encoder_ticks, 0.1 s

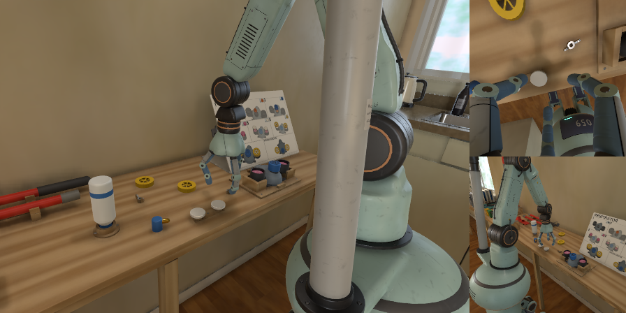R joints -12 11 137 -6 24 151, 295 63 86, 0 -1 -100, -70 -71 1, 73, tips 0 -45 146, 38 22 147, -39 22 147. Torso joints 254. Base. Camera -208 497 438, 68 -62 -38, -65 -76 8
1915,2168,3606,1983,2323,3769,73,0,-45,146,38,22,147,-39,22,147,254,0,0,2048

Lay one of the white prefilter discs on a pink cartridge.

1889,2211,3606,1986,2280,3837,74,0,-45,146,38,23,147,-39,23,147,254,0,0,2048
